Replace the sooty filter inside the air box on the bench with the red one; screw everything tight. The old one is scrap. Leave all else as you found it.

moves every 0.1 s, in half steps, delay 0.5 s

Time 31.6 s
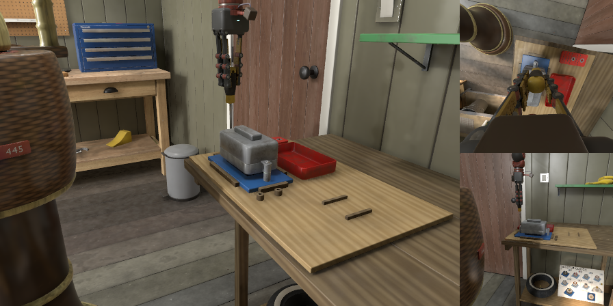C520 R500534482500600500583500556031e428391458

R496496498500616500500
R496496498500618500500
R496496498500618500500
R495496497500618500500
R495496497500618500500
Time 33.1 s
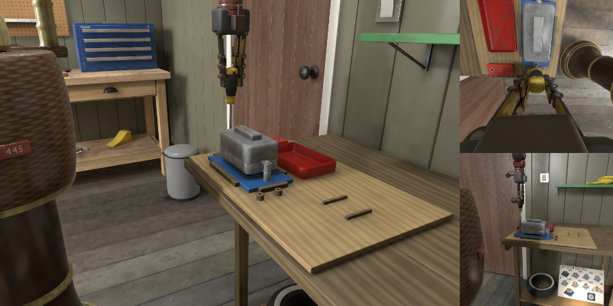C520 R500534481499600500410499456031e428391457

R497506500
hold
hold
R497504500501452499500
R497504497501402499500
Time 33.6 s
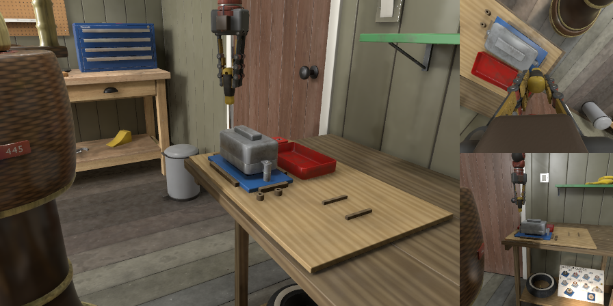C520 R499535481500600500412500547031e428391458

R497504497501382499500
R497504497501380499500
R499504499500380497500
R499504499500380497500
R499504499501380499500
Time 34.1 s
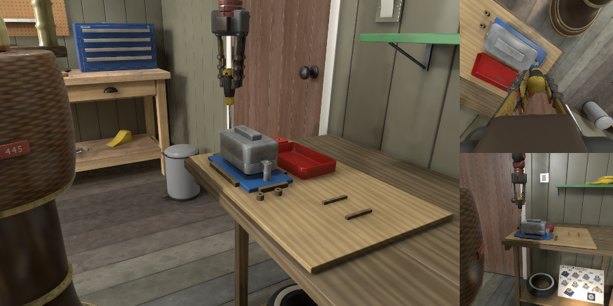C520 R499535481499600500407499537031e428392458

R499504499501380499500
R497504500501380499500
R497504500500380497500
R497504500500380497500
R497504500501380499500
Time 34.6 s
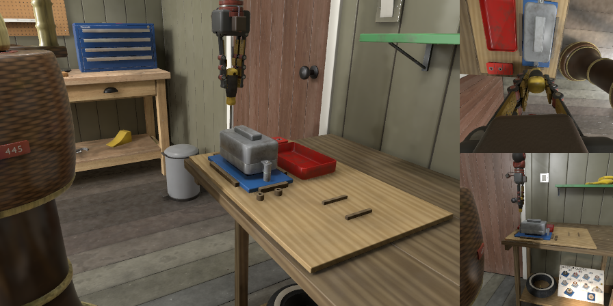C520 R500535481499600500424499435031e429392458

R497504500501380499500
R496504501500380497500
R496504501500380497500
R496504501500380497500
R496504501500380497500
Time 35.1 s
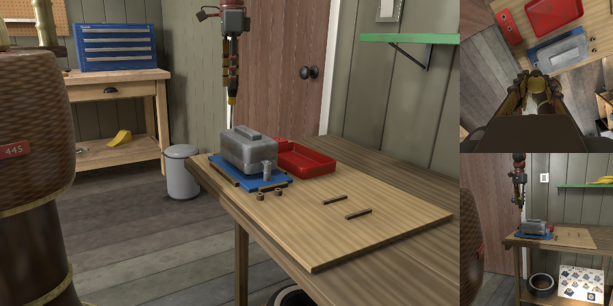C520 R500535481499600500523500403031e429392458

R496504501500380497500
R496504501500380497500
R494504500500380497500
R494504500500380497500
R494502500502388496500
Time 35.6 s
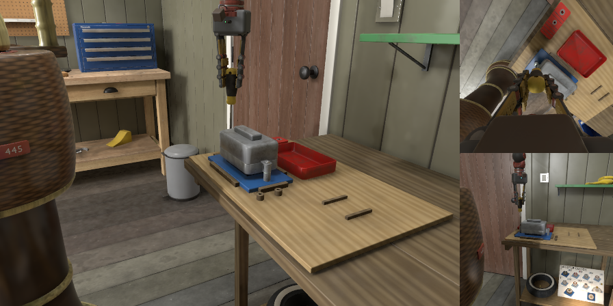C520 R500535482499600500597501475031e429392458

R496494498500428497500
R497488500500480497500
R499486499500542497500
R497490500500592497500
R496498498500614500500
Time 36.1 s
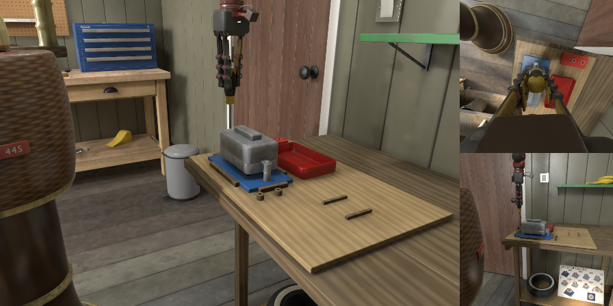C520 R500535482498600500567501574031e429392458

R497500500500616500500
R500498500499616501500
R499496499499618501500
R499496499500618500500
R497496497500618500500
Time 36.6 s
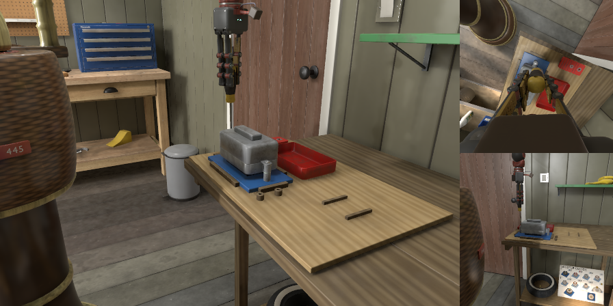C520 R500534482500600500569500572031e427391458

R497496497500618500500
R497496497500616500500
R497496497500616500500
R495496497500618500500
R495496497499618501500
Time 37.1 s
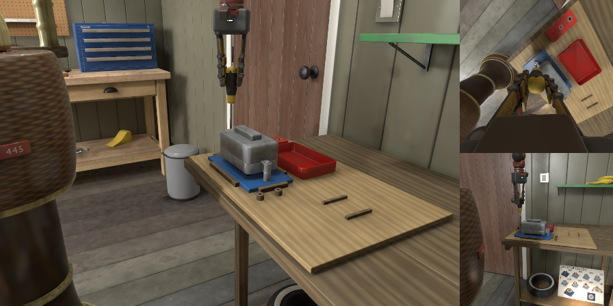C520 R500534482499600500596500472031e428391458

R495496497499618501500
R496496498500618500500
R494496500499616499500
R494494500500616500500
R493494501500618500500
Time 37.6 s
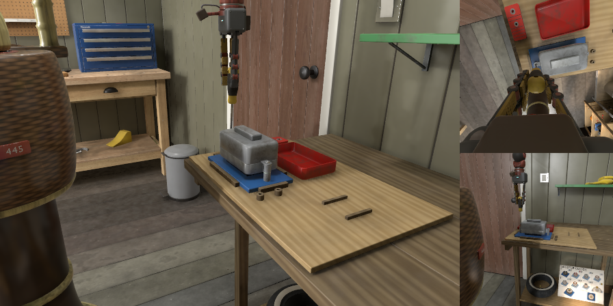C520 R500534481500600500519500402031e428391457

R494496500500618500500
R496496501499618501500
R496496501500618500500
R497498503499608499500
R496504501500568500500
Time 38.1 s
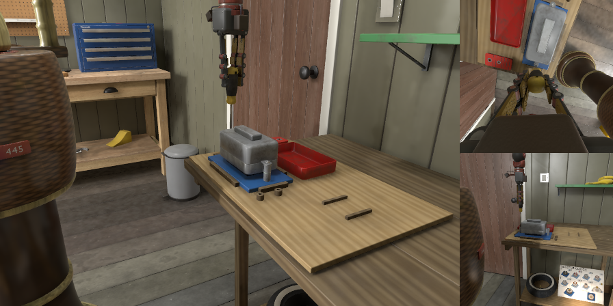C520 R500534481500600500422500437031e427391457

R496508501500526500500
hold
hold
R497504500501450499500
R497504497501402499500
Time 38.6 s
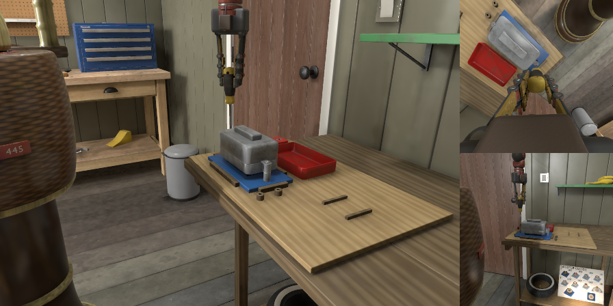C520 R499534481500600500408500538031e427391458

R497504497501382499500
R499504499501382499500
R499504499500380497500
R499504499500380497500
R499504499501380499500
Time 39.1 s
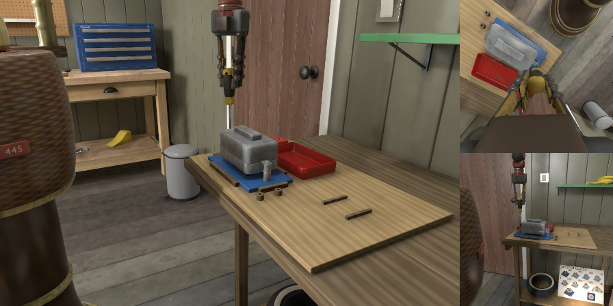C520 R499535481499600500407499537031e428392458

R500504500501380499500
R499504501500380497500
R497504500500380497500
R496504501501380499500
R497504500501380499500
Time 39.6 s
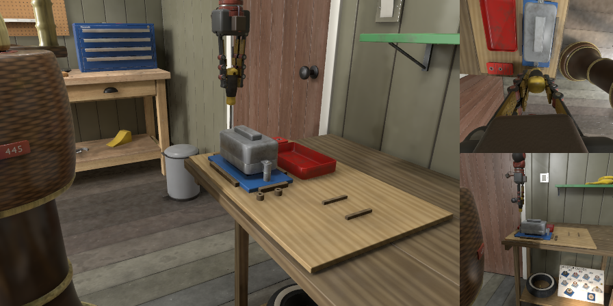C520 R500535481499600500424499435031e428392458

R496504501501380499500
R496504501500380497500
R496504501499380499500
R496504501499380499500
R496504501500380497500
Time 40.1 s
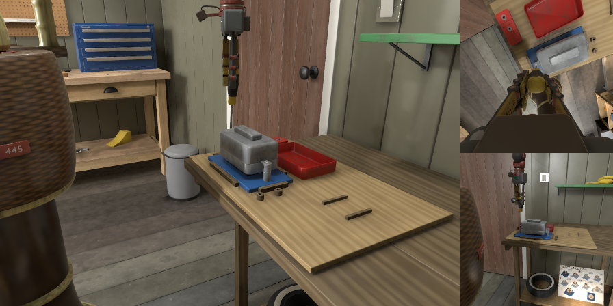C520 R500535481499600500522500403031e428392458

R494504500500380497500
R494504500500380497500
R494504500500380497500
R494504500500380497500
R496502498502388496500
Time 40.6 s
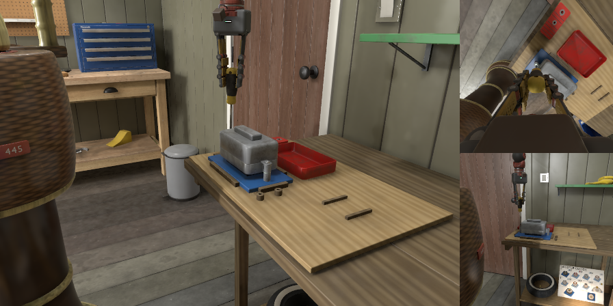C520 R500535482499600500597501475031e429392458

R496496498502428496500
R496488498500480497500
R499486501500542497500
R499490501499590499500
R497498500499612499500
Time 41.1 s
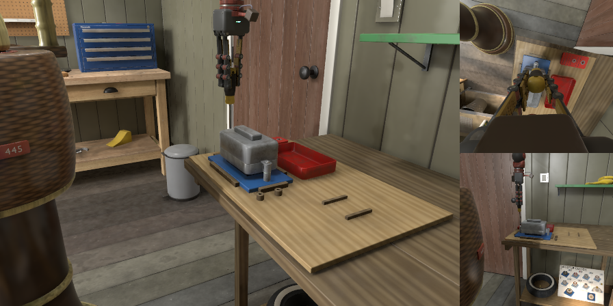C520 R500535482498600500567501574031e429392458

R499498499499616499500
R499496499500618500500
R499496499500618500500
R499496499500618500500
R499496499500618500500
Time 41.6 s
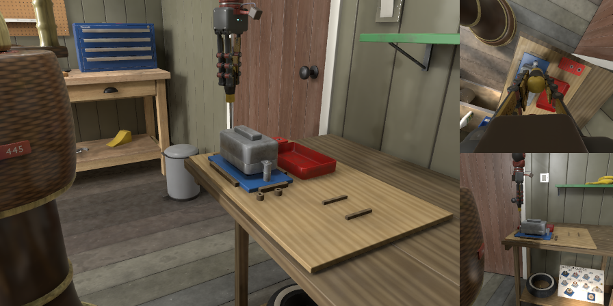C520 R500534482499600500569500572031e427391458

R497496497500618500500
R497496497500616500500
R497496497500616500500
R496496498500618500500
R495496497500618500500
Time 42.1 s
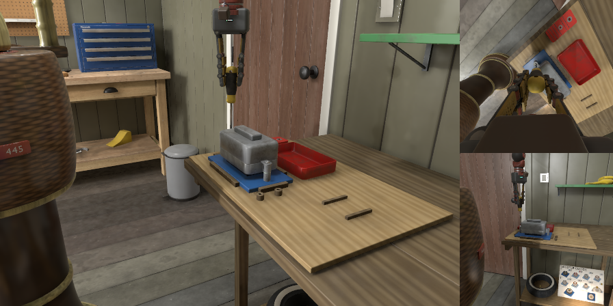C520 R500534482500600500596500472031e427391458

R495496497500618500500
R496494498500618500500
R494494500500618500500
R494496500500616500500
R494496500500616500500
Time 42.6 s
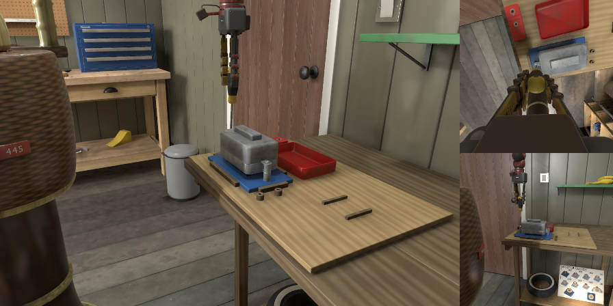C520 R500534481500600500520500402031e427391458

R494496500500618500500
R494496503500618500500
R494496503500618500500
R496496501500610500500
R496502501500568500500
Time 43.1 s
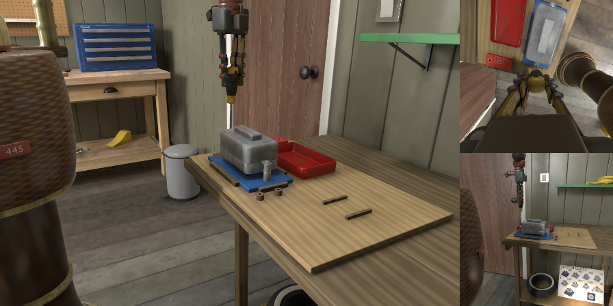C520 R500534481500600500422500437031e427391457

R497508500500524500500
R497510500
hold
hold
R496502498
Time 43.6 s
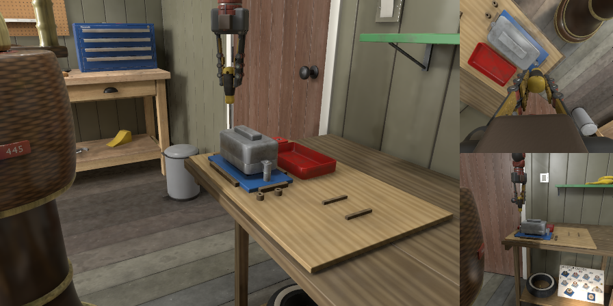C520 R499534481500600500408500539031e427391457

R494492500
R494486500
R496482498
R496486498
R496492498500500500500
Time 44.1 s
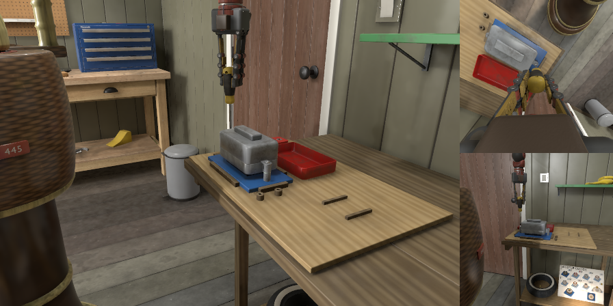C520 R499534482499600500413499549031e428392458

hold
hold
R496496498
R493498498499502499500
R493502498
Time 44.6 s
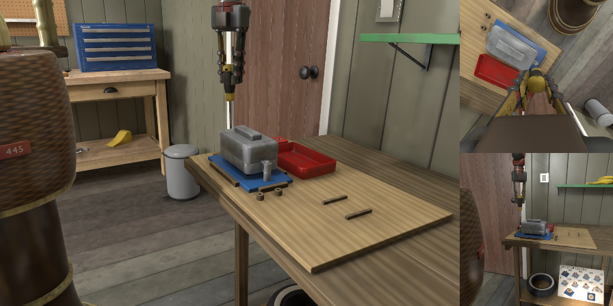C520 R499532481500600500413500548031e426390457

R494506500
R497510500
R497510500
R497506500
hold
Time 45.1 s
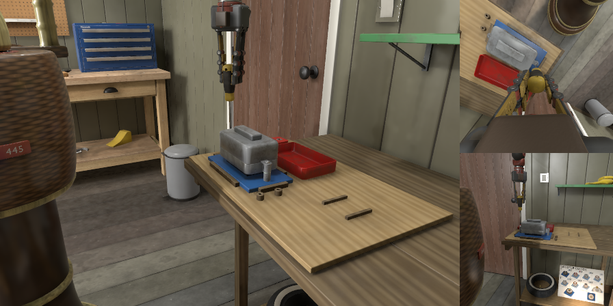C520 R499532481500600500413500549031e426390457

hold
R499502499500450500500
R499504499500402500500
R499504499500384500500
R499504499501382499500
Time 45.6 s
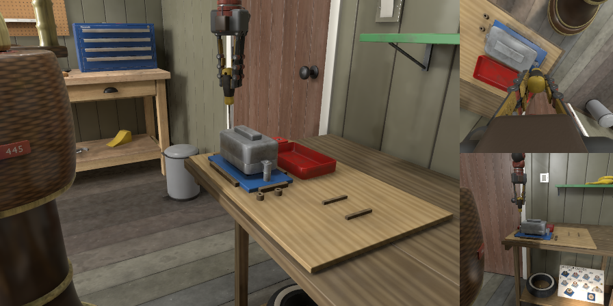C520 R499535481500600500413500549031e427391458

R499504499501382499500
R499504499501382499500
R499504501500380500500
R499504501500380500500
R497504500501382499500
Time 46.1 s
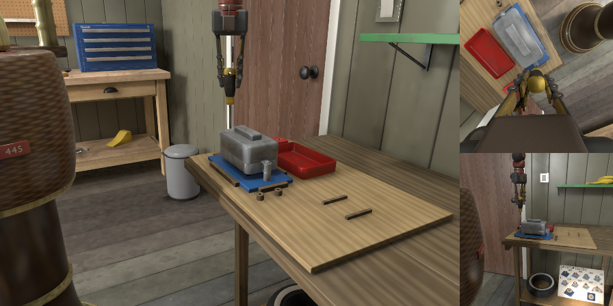C520 R499535481499600500400499495031e428392458

R497504500501382499500
R496504501500382497500
R497504503499380499500
R496504501499380499500
R496504501500382500500
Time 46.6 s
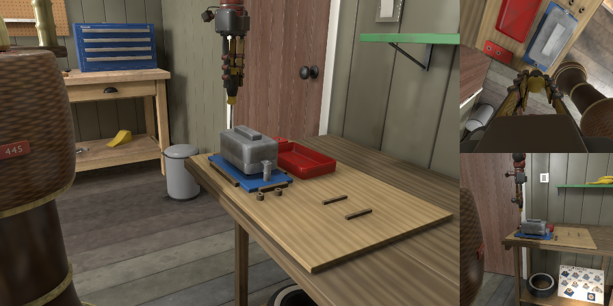C520 R500535481499600500458499409031e428392458

R493504501501382499500
R493504501500380497500
R493504501500380497500
R493504501499382499500
R494504500499382499500
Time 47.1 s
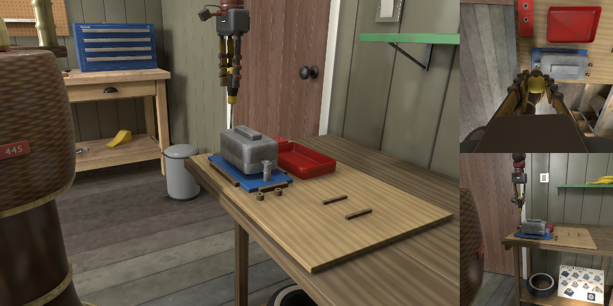C520 R501534482499600500562500421031e428392458

R493504498500380497500
R493504498500380497500
R493504498500390497500
R496504498500430497500
R496504498500472497500
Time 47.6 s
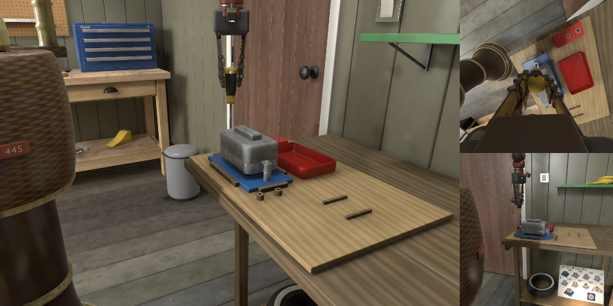C520 R500534482499600500598501518031e428392458

hold
hold
R497488500499508499500
R497472500499520499500
R497450500500552497500
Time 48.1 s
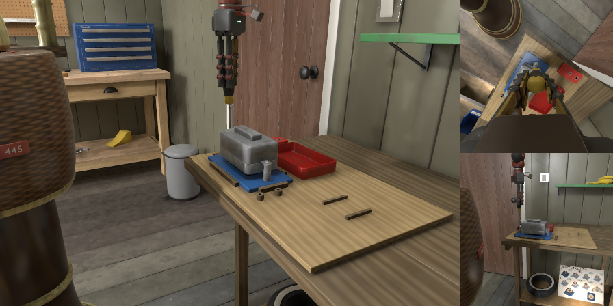C520 R499534482499600500543500590031e428392458

R494438500500586500500
R495438497500604500500
R500446492500606500500
R507458483500606500500
R513468475500606500500
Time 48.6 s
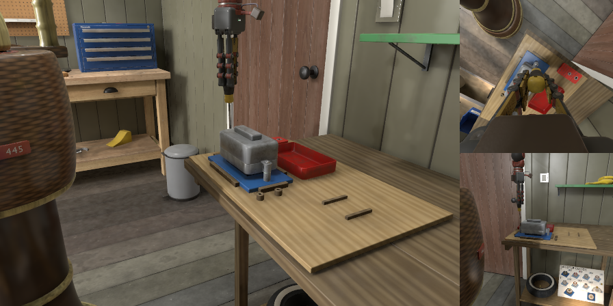C520 R499533482500600500547501588031e426390458

R515480463499606501500
R518488454500606500500
R520492450500608500500
R521494449500606500500
R521496449500606500500
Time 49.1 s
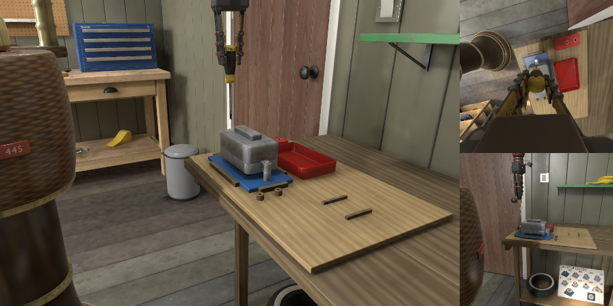C520 R500519480501600500598499518031e421384455

R521496449499606499500
R521496446499606499500
R521496446499606499500
R521496449500606500500
R521494449500606500500
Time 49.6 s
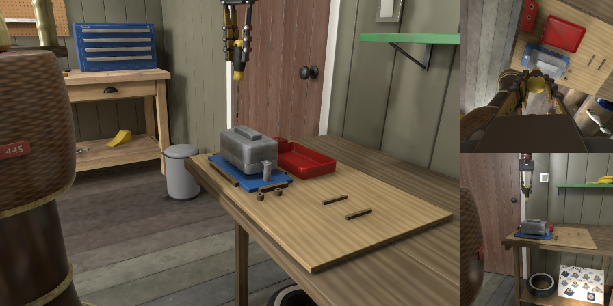C520 R506516468500600500569500428031e423384449

R523496447500606500500
R523496447499606499500
R520498450497606500500
R518500454499606499500
R515510460500606500500
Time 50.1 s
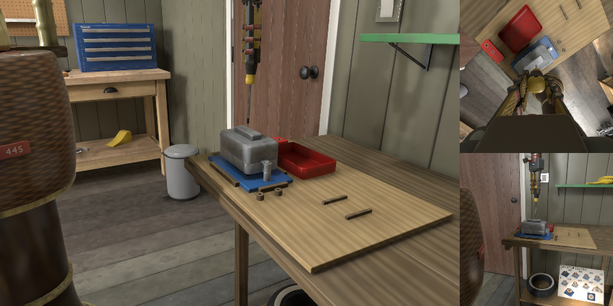C520 R512516454500600500477500403031e427386443

R510520469500606500500
R505534482499606499500
R500544492499604499500
R497544500499596499500
R496538501499582499500
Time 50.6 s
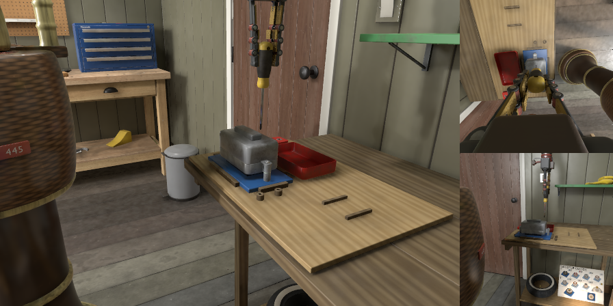C520 R519517440500600500406500466031e431388437

R497520500499548499500
R496504498
R496496498501502499500
Re518504500
hold
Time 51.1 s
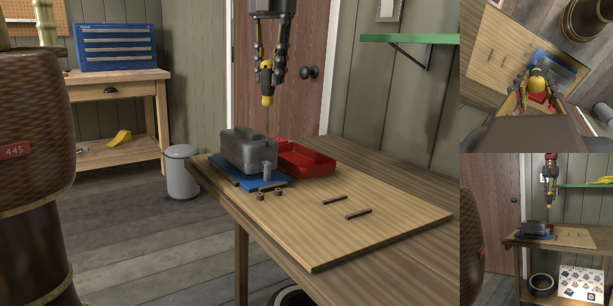C520 R521527436499600500418500557031e436394435

hold
R499506501500500500500
R500514500
R499516499
R499512499
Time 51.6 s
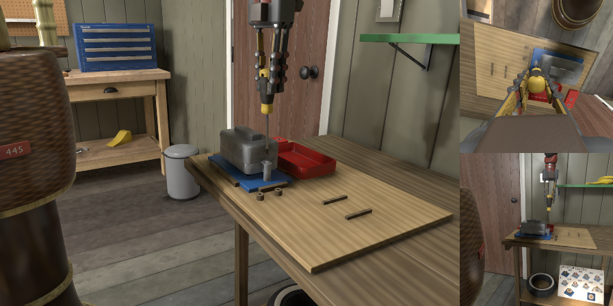C520 R521530436500600500432500573031e437395435

R496510501
R496510501
hold
hold
R496504498500452500500
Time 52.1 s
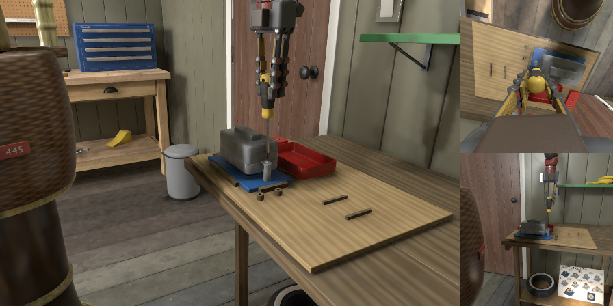C520 R522533436500600500432500573031e439397435

R497504497500404500500
R497504497501384499500
R497504497501382499500
R499502499500382500500
R499504499500380500500
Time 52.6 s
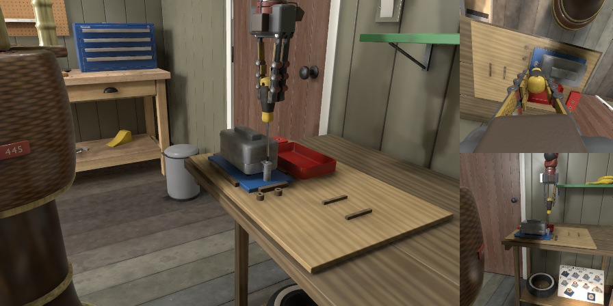C520 R522535436500600500432500573031e440398435

R499504499500380500500
R497502500501382499500
R497500500501382499500
R499500501500382500500
R497500503499382499500
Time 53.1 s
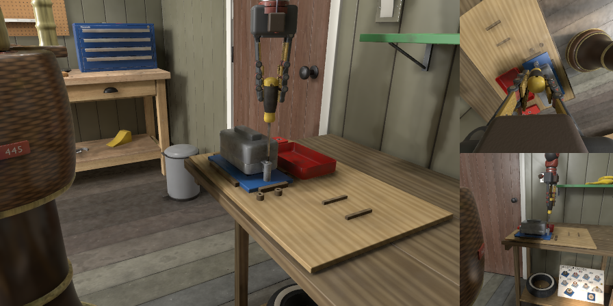C520 R522535435500600500401500483031e441399435

R497500503499380499500
R496500501499380499500
R496500501500382500500
R496500501500382500500
R496500501499382499500
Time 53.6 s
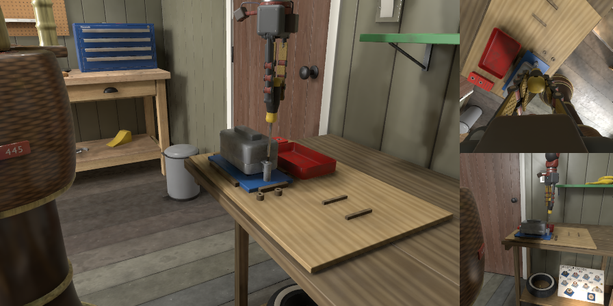C520 R523535435500600500469500405031e441400435

R494500503499382499500
R494500503499380499500
R493500501499380499500
R493500501500382497500
R494500500500382497500
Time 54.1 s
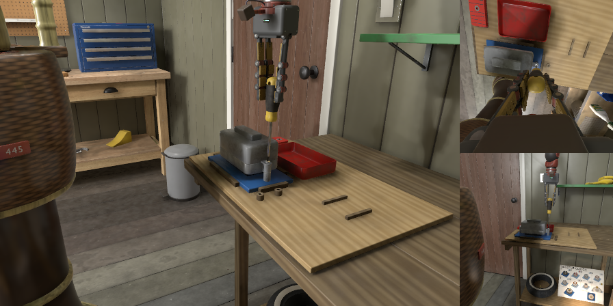C520 R523535436499600501571501429031e441400435

R494500500500388497500
R494492500500430497500
R496484501499482499500
R499484501499544499500
R500490500500592500500
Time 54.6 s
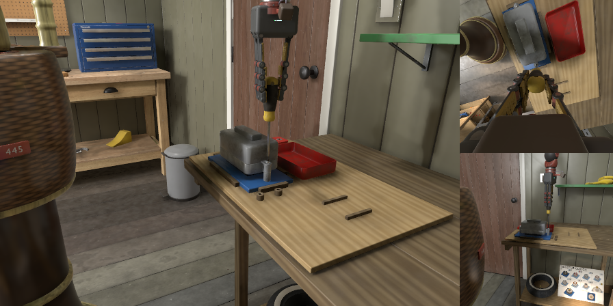C520 R523535437499600500595501530031e441399435

R499498499500612500500
R500498497500616500500
R499496499500616500500
R499496499500616500500
R499496499500618500500
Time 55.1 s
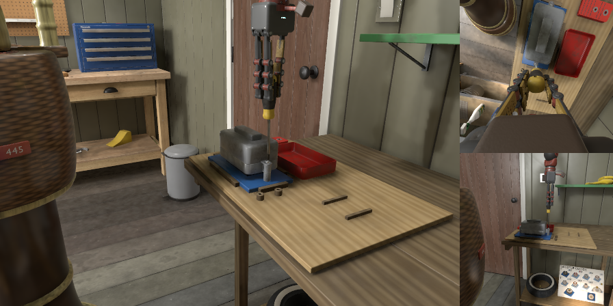C520 R523534437500600500577500563031e440398436

R499496496500618500500
R499494496500618500500
R497494497500616500500
R495496497500616500500
R495496497500618500500
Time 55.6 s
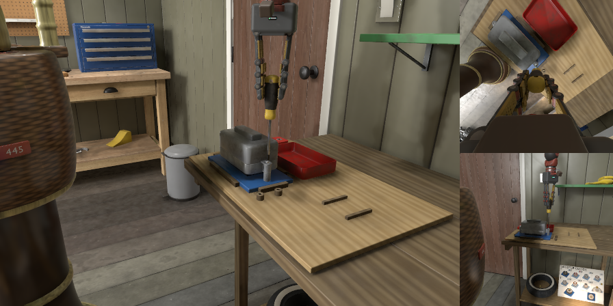C520 R523534437500600500593500463031e440399435

R495496497500618500500
R495494497500618500500
R493496498500618500500
R493496498500618500500
R492496500500616500500
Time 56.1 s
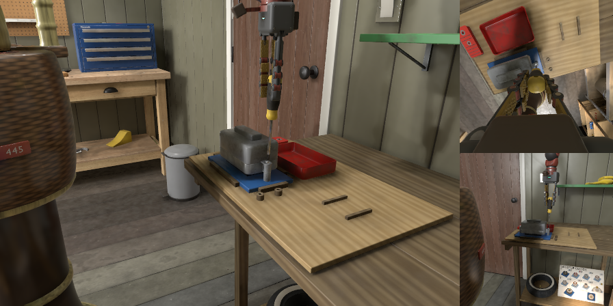C520 R523534436500600500510500401031e440399435

R493496501500616500500
R493496501500618500500
R494496503500618500500
R494496503500618500500
R494496503500610500500
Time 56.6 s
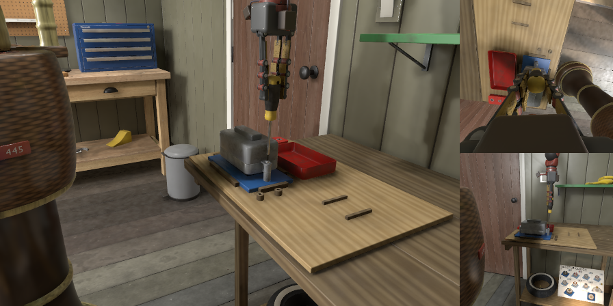C520 R523534435500600500416500446031e440398435

R496502501500568500500
R496508501500524500500
R496506501500504500500
hold
hold
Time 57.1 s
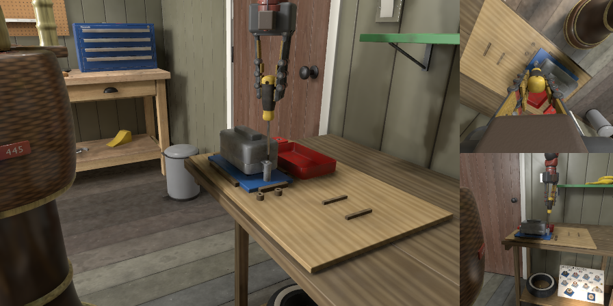C520 R522534436500600500413500549031e439398435

R499502499500452500500
R499504496500402500500
R499504496500382500500
R497504497501380499500
R499504499500380500500
